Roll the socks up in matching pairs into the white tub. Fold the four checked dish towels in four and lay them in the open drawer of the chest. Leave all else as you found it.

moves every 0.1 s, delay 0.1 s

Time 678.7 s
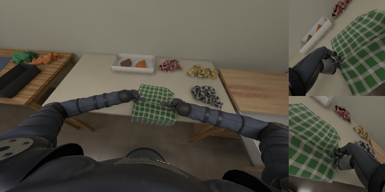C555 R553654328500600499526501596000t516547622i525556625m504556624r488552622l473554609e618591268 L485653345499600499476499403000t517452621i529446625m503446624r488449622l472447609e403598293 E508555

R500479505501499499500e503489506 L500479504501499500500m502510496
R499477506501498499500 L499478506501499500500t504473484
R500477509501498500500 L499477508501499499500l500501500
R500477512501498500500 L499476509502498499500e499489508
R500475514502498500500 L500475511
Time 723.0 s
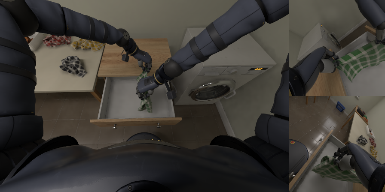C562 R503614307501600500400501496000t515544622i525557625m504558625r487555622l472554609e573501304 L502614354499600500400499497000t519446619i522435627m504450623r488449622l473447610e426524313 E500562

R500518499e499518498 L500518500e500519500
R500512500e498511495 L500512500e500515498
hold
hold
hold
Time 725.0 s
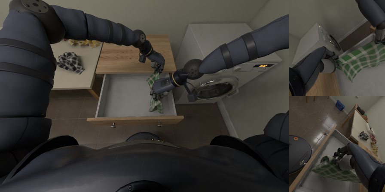C562 R522615306500600500400500498000t515544622i525557625m504558625r487555622l472554609e601512298 L521615353499600500400499498000t519446619i522435627m504450623r488449622l473447610e437532317 E500562

R517507499e522515490 L517506499
R517507499500501500500e522515489 L517507500
R517508499 L517509500
R517512500 L517513500
R518517500e519523490 L517517500
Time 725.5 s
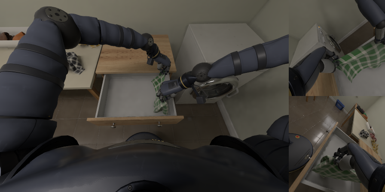C562 R531619306500600500400500499000t515544622i525557625m504558625r487555622l472554609e613520292 L530619353500600499400500499000t519446619i522435627m504450623r488449622l473447610e444537318 E500562

R515521500e518528492 L515521501
R512523500e514527495 L513523501501500500500
R504522500500500499500e503517504 L505522500501500498500e501524501
R495521499500500497500e488509516 L494520500501500496500e487526501
R484519500500500495500e478505525 L483519501500499495500
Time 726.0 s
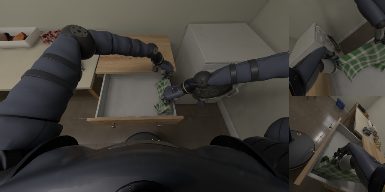C562 R536631306501600500400501499000t515544622i525557625m504558625r487555622l472554609e619533290 L536631353502600500400502499000t519446619i522435627m504450623r488449622l473447610e450547319 E500562

R477518500500500494500e473511528 L477519501500500494500
R476518499500499494500e478519524 L477519500500500494500
R478519498500499495500e491540513 L479519499500500495500
R479518499501500496500e503560501 L481518500500500496500e487512499
R481517500501501496500e504567494 L481518500500500496500e480521494
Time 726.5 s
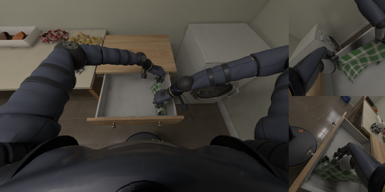C562 R525641306512599500401512498000t515544622i525557625m504558625r487555622l472554609e611550301 L525642352512599500401512499000t519446619i522435627m504450623r488449622l473447610e437559318 E500562

R482517500501501496500e499562492 L481516501500500495500
R481517499500500496500e492555493 L480517500500500495500
R480516500500500496500e486547495 L481516500500500495500
R482516500500500496500e483540497 L483516500500499496500
R483516499501500496500e482534498 L484516500500500497500
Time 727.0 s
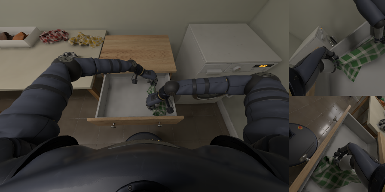C562 R516650306519598499402519499000t515544622i525557625m504558625r487555622l472554609e607574298 L516650352520598500402520499000t519446619i522435627m504450623r488449622l473447610e428571314 E500562

R483515499501500496500e481530498 L485515500500500497500
R483514499500500497500e481525499 L484514500500500496500
R484513499500500497500e482521499 L485513500500500496500
R485512499500500497500e482520498 L486513500500500497500
R485511500501500497500e482521496 L487512500500500497500
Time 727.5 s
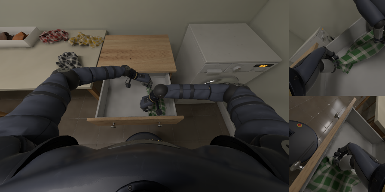C562 R508658306526597500403526499000t515544622i525557625m504558625r487555622l472554609e597589297 L508658352526597500403526499000t519446619i522435627m504450623r488449622l473447610e421580309 E500562

R486511500501500498500e483521494 L487512500
R487510499500500498500e483520493 L488511500500500498500
R487510499500499498500e483517494 L489509500500500497500
R487509499500499498500e483514496 L488509500
R488508500500500498500e484512497 L488509500500500498500
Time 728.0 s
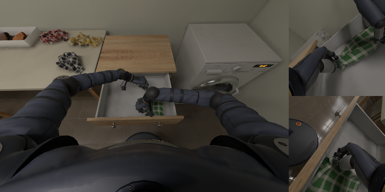C562 R501664306530595500405530499000t515544622i525557625m504558625r487554622l472554609e588600295 L501664352531595500405531500000t519446619i522435627m504450623r488449622l473447610e418586304 E500562

R488508499500500498500e484512497 L489509500500500497500
R488508499501500498500e485511496 L489508500
R489507500501500498500e485510496 L490507500500499498500
R493505499e490507497 L493505500
R497502499500500499500
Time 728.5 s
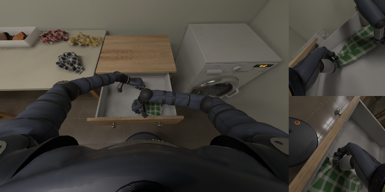C562 R496668305534594500406534499000t515544622i525557625m504558625r487555622l472554609e579606292 L495668352534594501406535499000t519446619i522435627m504450623r488449622l473447610e416591301 E500562

hold
hold
L500500500
Rt505531482m501489495 Lt501479487i498529488
Rt503519491i495487495m501493497r500500499l500502500e499504496 Lt499491495i498522492m500499500r500497500l499497500
R499500499t501497499i496499498m501501499r500506499l500508500 L499499500t498512503i500509497m500492502r500492500l500495500
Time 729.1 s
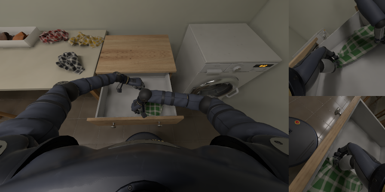C562 R495668306535594500406535499000t515544622i525557625m504558625r487555622l472554609e579607292 L495668352534594501406534499000t518446619i520435627m504450623r488449622l473447610e416591301 E500562

Rt500487502i497506500m500505500r501508499l500507500 L499499500499501500500t497523505i501502498m500487503r500489500l500490500
R499499500t501486502i498506500m500504500l499508500 L499499500t496524506i499504498r500492500l501494500
R499499500t500482502i499511501m500508501r500509500l500508500 Lt496528504i499495499m501484502r500490500l500493500
Rt500491501i499507500m500506500r500506500l500508500 L499499500t499512501i500494500m500492500l500492500
Ri500504500m500504500 Lt500504500m500496500
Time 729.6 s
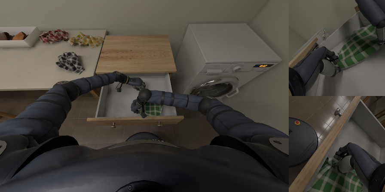C562 R495668305534594500406534499018t515530624i521563625m504564625r488564621l472565609e578607291 L495668352534594500406534499019t515470625i521438625m504436626r488437622l473438610e416591301 E500562

hold
Rt500501500 Lt500498500m500501500
hold
hold
R494494500500500501500 L496494499
R489487501e491504498 L491487499501500501500
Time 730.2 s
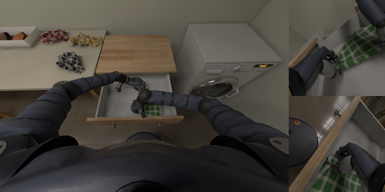C562 R495668305534594500406534499027t515526625i521568625m504568625r488568621l472570609e578607291 L494668352534594500406534499027t515474625i521433625m504432626r488432622l473431610e416591301 E500562

R489482501500500501500e492508494 L489483499501499501500
R493481500500501503500 L491481498500499501500
R496479500500501505500 L493478498500499502500
R498476502500501506500e505502496 L494476498500499503500
R498474502500502507500e505506491 L494474498500498504500
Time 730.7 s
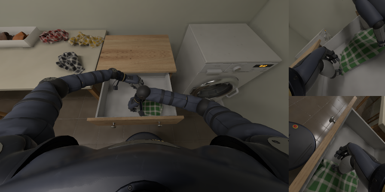C562 R490658306529596500404529500026t515526625i521568625m504568625r488568621l472570609e577609290 L489658352532595501405532498027t515474625i521433625m504432626r488432622l473431610e406581301 E500562

R498473502501502508500e507504492 L494473497500498504500l500499500
R500473503501503508500e506504492 L493473497500497503500
R502474503501504507500t500499500i500501500m500501500r500501500l500501500e504508489 L492474497499496502500t500501500i500499500m500499500r500499500l500498500
R504475503501506506500e501510487 L490474497499494501500
R506474504501508505500t500498500i500502500m500502500r500502500l500502500e500510486 L488473496500493501500i500498500r500498500
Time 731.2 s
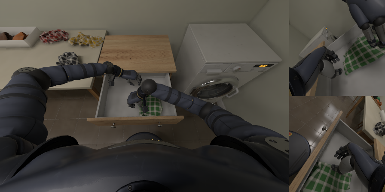C562 R489645307516599500401516505027t515526625i521568625m504568625r488568621l472570609e579612286 L486645350526596502404526493027t515474625i521433625m504432626r488432622l473430610e399570301 E500562

R510473505501508504500i500501500m500501500e499511484 L487473496500492500500
R514473505502508505500t500498500i500501500m500502500r500502500l500502500e497513481 L487473496500491500500t500501500i500498500m500499500r500498500l500499500
R518474506502509505500i500501500m500501500e497514479 L487474495500491500500
R522475507502509505500t500498500i500502500m500502500l500502500e503508484 L486474495500491500500t500502500i500498500m500498500l500498500
R526476507501509504500m500501500r500501500l500501500e512501491 L485475495500491500500i500499500r500499500
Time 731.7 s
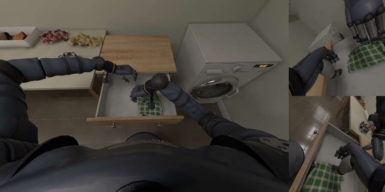C562 R495630310506600501402505521031t515524625i521570625m504570625r488571621l472572609e579618276 L479630348525597507406526478030t515476625i521430625m504431626r487429622l473428610e389557296 E500562

R529477508501509504500m500501500r500502500l500501500e517498493 L485476495499492500500t500502500i500499500m500498500r500499500l500498500
R531478508502508505500t500499500i500501500r500501500l500501500e512502488 L486478495499492500500i500499500r500499500
R533480508502508505500t500498500i500501500m500501500r500501500e511503485 L486480495500492500500t501502500r500498500l500498500
R534482508501508504500r500501500l500501500e516499487 L485481495500492500500i500499500m500499500
R535484508501507503500i500501500m500502500l500501500 L485483496500493500500i500499500
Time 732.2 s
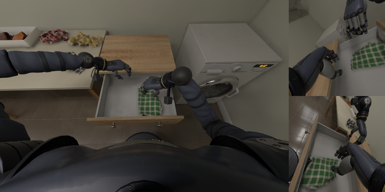C562 R511618314496600504407495536035t515522625i521572625m504571625r488572621l472574609e585619269 L471618346524597510411526463035t515478625i521428625m504428626r487428622l473426610e382543288 E500562

R535487508501507503500m500501500r500501500l500501500 L486486496500493500500
R535489508501507504500t500499500i500501500m500501500r500501500l500502500 L487488496500493500500t500501500i500499500m500499500r500499500l500499500
R533490508501506504500i500501500l500501500 L488489496500494500500
R532491508501505503500t500499500i500501500m500501500r500501500l500501500 L488491496499495500500t500502500i500499500m500499500
R531492507501505502500 L489492497499495500500
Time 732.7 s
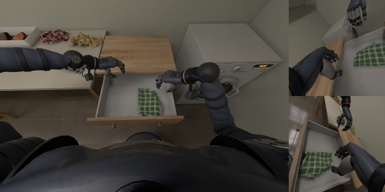C562 R531610319489599507414487549038t515521625i521573625m504573625r488574622l472576609e599616261 L462610343523596514417527451037t515479625i521427625m504427626r487426622l473424610e377533280 E500562

R530493507501505502500t500499500i500501500m500501500r500501500l500501500 L489493497500495501500i500499500m500499500r500499500l500499500
R530495506501505503500 L490494497500496501500
R528496506501504503500 L491495497500496500500
R517498504500502501500 L494498498
R505499501
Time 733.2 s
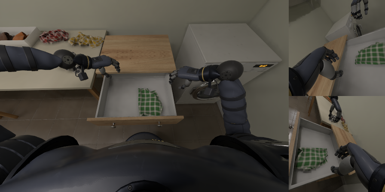C562 R546607323485598510419481555040t515520625i521574625m504574625r487575622l473577609e605614255 L457606342521597515421526444040t515481625i521426625m504426626r487425622l473423610e376527276 E500562

hold
hold
R494503497500498499500 L506503501500502501500
R488506494500496499500 L512507502500504502500
R485508494500495499500 L515510504499505502500
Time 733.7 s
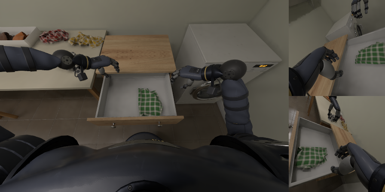C562 R546607323485598510418483555040t515520625i521574625m504574625r487575622l473577609e605614255 L457607342521597515421526445040t515481625i521426625m504426626r487425622l473423610e377527277 E500562

R485509494499495499500 L515511505499505502500
R484509493499495498500 L515512504499506502500
R483510492500494498500i500499500 L516512503499506502500r500501500
R482511491500493499500 L517512504500506502500
R482512492499493499500t500501500m500499500r500499500l500499500 L517513505500507502500t500499500i500501500m500501500l500501500
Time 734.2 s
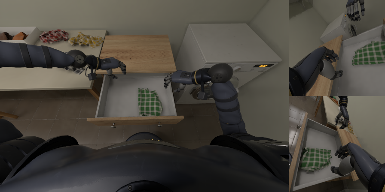C562 R538612319488599508413486546040t515520625i521574625m504574625r487575622l473577609e602616256 L466613344518598511414521453040t515481625i521426625m504426626r487425622l473423610e382531287 E500562

R481513492499493498500 L518516505499507502500
R480515492499492498500 L518517505499507503500
R480517491499492498500 L518518505499508503500
R480518491499491498500 L519519505499509503500
R479519492500491497500 L519520505499509503500
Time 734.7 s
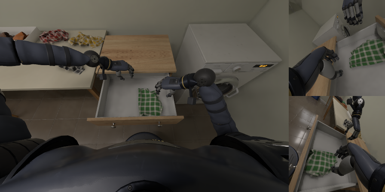C562 R527620314490599504406489534038t515520625i521573625m504573625r488574622l473576609e598618257 L475622347514599507408516465038t515480625i521427625m504427626r487426622l472424610e390538297 E500562

R479520492500491497500i500499500r500499500l500499500 L519521505499510503500t500499500r500501500l500501500
R479521492499490498500 L518522505499510503500
R480522493499490498500t500502500m500499500 L518523505499510503500i500501500m500501500
R481523494499490498500t500501500 L517523505499509504500
R481523494499491498500 L515523505499508504500
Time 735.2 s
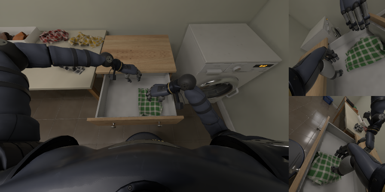C562 R515633309495600501401495514037t515521625i521572625m504573625r488573622l473575609e590621259 L486635349509600502402509484037t515479625i521427625m504427626r487427622l472425610e404551308 E500562

R481524494500494498500 L514522504500506503500
R482525494500496498500 L514523504500504502500
R483525495500497499500 L513522504500503502500
R485525496500497500500 L512522503500503502500
R487525496500497500500 L510521503500503502500
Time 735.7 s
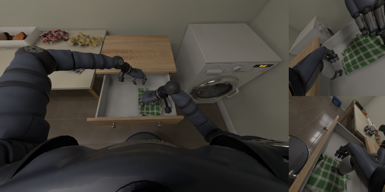C562 R506645307499600500400499505036t515522625i521572625m504572625r488573622l473575609e585624258 L493646352504600500400504493036t515479625i521428625m504428626r487427622l472425610e413559312 E500562

R489524497500498499500 L508521502500503502500
R491522498500498499500 L506520502501502502500
R494521498500498499500 L504519501501502502500
R497520499 L502519500
R498519500 L501518500
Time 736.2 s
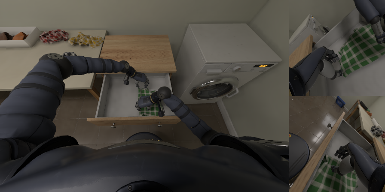C562 R501658305500600500400500500036t515522625i521572625m504572625r488573622l473575609e581625256 L497658353500600500400500498036t515479625i521428625m504428626r487427622l472425610e421567313 E500562

R499518500 L501518500500500500500
R499517500 L500517500
R500517500 L500517500
R500515500 L500515500
R500509500 L500510500
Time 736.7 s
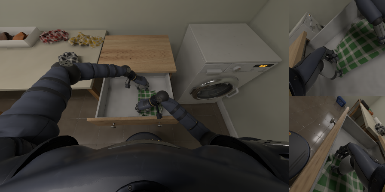C562 R500668305500600500400500500036t515522625i521572625m504572625r488573622l473575609e580626254 L497667353500600500400500499036t515479625i521428625m504428626r487427622l472425610e425575312 E500562

hold
hold
hold
R500501500 L500500500
L500501500
R500501500 L500502500
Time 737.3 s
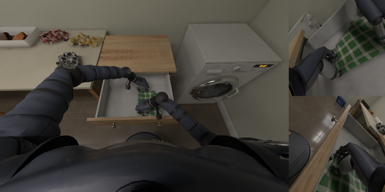C562 R500670305500600500400500500036t515522625i521572625m504572625r488573622l473575609e580626253 L497670353500600500400500499036t515479625i521428625m504428626r487427622l472425610e426577311 E500562

R500501500 L500503500
R500502500 L500503500
L500503500
R500501499 L500503500
R500502499 L500503500
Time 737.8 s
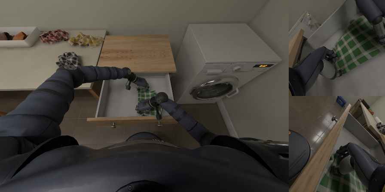C562 R500671305500600500400500500036t515522625i521572625m504572625r488573622l473575609e580626253 L497671353500600500400500499036t515479625i521428625m504428626r487427622l472425610e426578311 E500562

R500502500t501504500i500498500m500499500r500494500l500494500 L500503500t500496499i500502500m500502499r500507500l500507500
R500502500t501510498i500495499m500497499 L500503499t500490498i500504499m500503499
R500502500t501515497i500492499m500496499l500494500 L500503499t501485497i500507499m500504499
R500503500t501511497m500496499r500497500l500496500 L500502500
R500504500t499493501i500503501m500501501r500504500l500504500 Lt500495499m500503500r500502500l500502500
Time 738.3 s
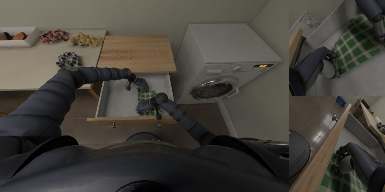C562 R500672305500600500400500500024t516530623i521568625m504569624r488567622l473569609e580626253 L497673353500600500400500499024t516470623i521432625m504430625r487433622l472431610e427579311 E500562

R500500500m500503501 L500500500t499501501r500503500l500503500
Rm500505502r500504500 Lm500502500r500503500
Ri500503500 Lt500501501i500501500m500502500r500503500l500503500
Lt500499500i500502500m500502500
Lm500502500r500502500l500502500
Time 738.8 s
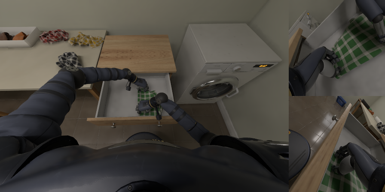C562 R500672305500600500400500500032t515524624i521570625m504571626r488571622l473573609e580626253 L497673353500600500400500499016t515466623i521436624m504434625r487438622l472436610e427579311 E500562

Rt500501500i500499500m501500500r500499500 Lm500502500r500502500l500502500
R500496500t500505500i500496500m500495500r500495500l500496500 L500495500t501488496i499506498m500505499
R500489500 L500488500t503476490i499513496m500508498
R500484500i500495500m500494499r500495500l500496500 L500483500t504469485i499517494m500510497r500501500l500501500
R500483499t500504500i500495500m500494499r500495500l500495500 L500481500i500514495m501508497r500502500l500502500
R500483499i500495500m500494500r500495500l500495500 L500482499t499514507i501497503m500499503r500504500l500505500
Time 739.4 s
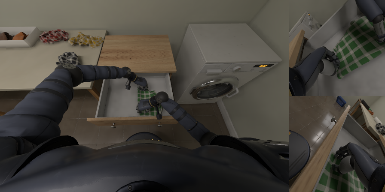C562 R500667305500600500400500500023t515528624i521566625m504565625r488565622l473569609e580626254 L497668353500600500400500499000t516449617i520442623m504444622r487440622l472438610e425574312 E500562

R500489500t500503500i500495500r500495500l500495500 L500489500t499514507i500499502m500499503r500505500l500506500
R499496500t500503500i500495500m500495500r500495500l500494500 L501496500t499510506i499501501m500500502r500505500l501506500
Rt500504500i500495500m500495500r500495500l500494500 Lt499501502i500504500m500504500r500506500l501505500
R500500500t500504500i500495500m500495500r500495500l500494500 L500500500t500497501i500505500m500504500
Rt500504500i500495500m500495500r500495500l500494500 Lt500497500i500505500m500504500
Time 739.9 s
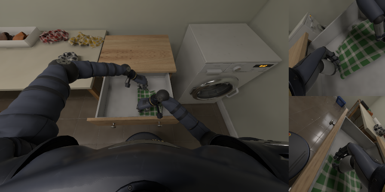C562 R500663305500600500400500500011t515533624i521559625m504558625r488558622l473561610e580626254 L497664353500600500400500499002t515460624i521443625m504445625r487446622l473445610e424572312 E500562

Rt500504500i500495500m500495500r500495500l500494500 Li500505500m500503500
Rt500504500i500495500m500495500r500496500 Lt501491497i500505498m500502499
Rt500501500i500503500m500504500r500504500l500504500 Lt501488496i500505498
R500501500t500499500 Lt501494497i499501498m500499499r500498500l500498500
Rt500495500i500508500m500509500r500508500l499508500 L500501500t500505500i500497500m500494501r500493500l499493500
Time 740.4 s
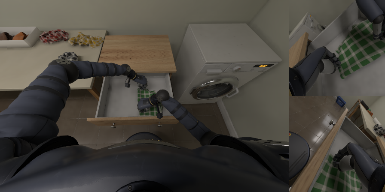C562 R500663305500600500400500500000t515538624i521553626m504552626r487553622l473555610e580626254 L497664353500600500400500499000t515456624i521447625m504449625r487449622l473447610e424572312 E500562

R499501500t500495500r500506500l500506500 Lt500512501i500493500m500491501r500490500l500494500
R499502499t500494500i500506500m500505500r500506500l500506500 L500501500t500510501i500495500m500493501r500493500l500493500
R499502499t500494500i500506500m500506500r500506500l500506500 L500502499t500512501i500491500m500491500r500491500l501493500
R499502500t500495500i500505500r500505500l500505500 Lt500506500i500495500m500496500r500495500l500493500
R499502500500499500500t500493500i500507500m500507500r500507500l500507500 L500501500t500509500i500491500m500491500r500491500l500490500
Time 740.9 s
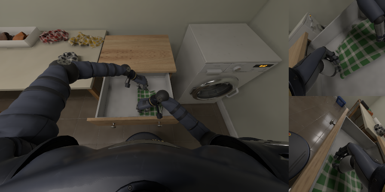C562 R500664305500600500400500500019t515530624i521564626m504564625r487564622l472566610e580626254 L497665353500600500400500499016t515468624i521438625m504437625r487437622l473437610e424573312 E500562

Rr500505500 L500501500t500505500i500496500m500496500r500496500l500494500
R500501500t500493500i500506500m500506500r500506500l500506500 Lt500508500i500493500m500492500r500493500l500492499
R500501500 L500501500500501500500r500495500
Rt500497500 Ll500496500
Lm500499500
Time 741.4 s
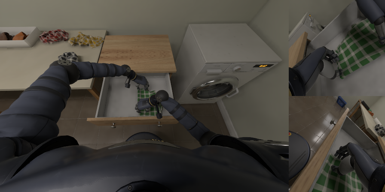C562 R500665305500600500400500499034t515522624i521571626m504571625r487572622l473574610e580626254 L497665353500600500400500499033t515477624i521429625m504429625r487429622l473426609e424573312 E500562

hold
hold
R500502500 L500502500
R500505500 L500505500
R500508500 L500507499
R500509500 L500508500
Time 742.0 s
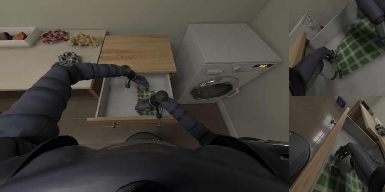C562 R500667305500600500400500499036t515521624i521572626m504572625r487573622l473575610e580626254 L497667353500600500400500499036t515479624i521428625m504427625r487427622l473425609e425575312 E500562

R500509499501500501500 L500509500500499499500
R500509499 L500509500
R500508500 L500508500
R499506501 L500506499
R500503500 L500503500
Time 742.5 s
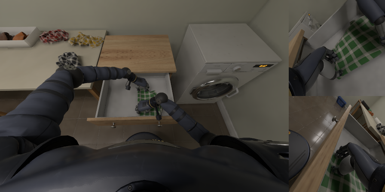C562 R499671305499600500400499499036t515521624i521572626m504572625r487573622l473575610e580627253 L497671353501600500400501499036t515479624i521428625m504427625r487427622l473425609e426578311 E500562

L500501500
Rm500501500
R500501500
hold
L500501500
R500501500 L500502500
R500502500
